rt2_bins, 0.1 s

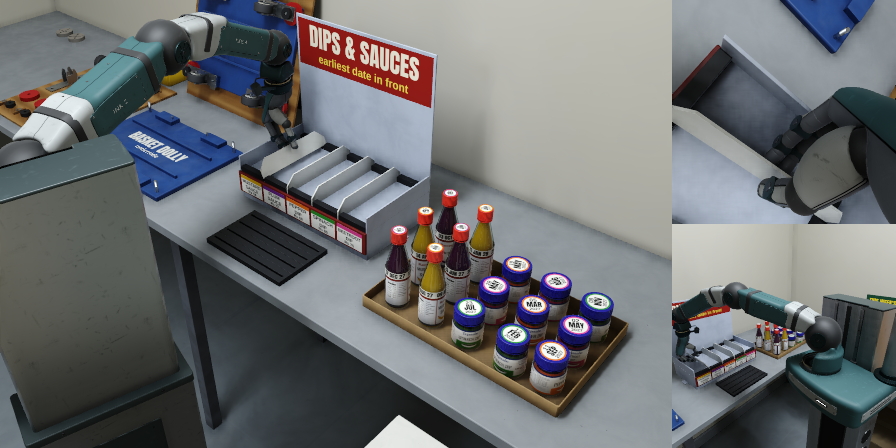R 351 -593 116, -56 -18 -81, 80 12 -58, 13, tips 15 31 124, 23 58 126, 6 60 125. Base. Camera -999 79 963, 70 -41 -58, -52 -85 -3

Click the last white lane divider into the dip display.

0 126 127 128 130 129 130 219 128 128 128 128 125 127 128 128 128 128 128 128
